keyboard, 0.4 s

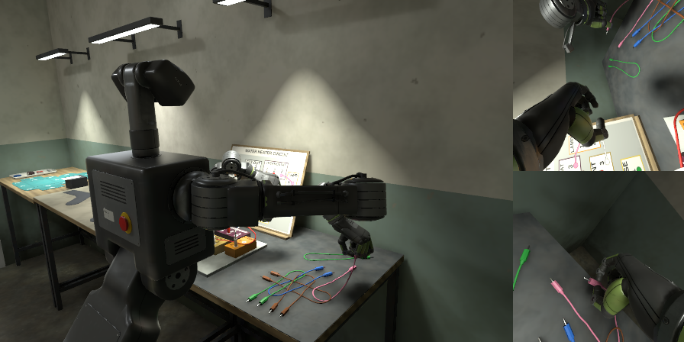R 286 491 963, 0 100 1, 89 0 -46, 0, tips 18 35 106, 22 55 108, 7 45 63, -10 43 56, -22 42 51. L 50 371 1208, 26 77 59, -92 1 40, 12, tips 17 -28 107, 17 -66 108, 6 -43 74, -10 -40 67, -22 -39 59. Base. Camera 564, -1 21 98, 100 4 0

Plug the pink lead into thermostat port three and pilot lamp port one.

R> a24 r21 s15 i2 q16 x1 thumb 2 0 -1
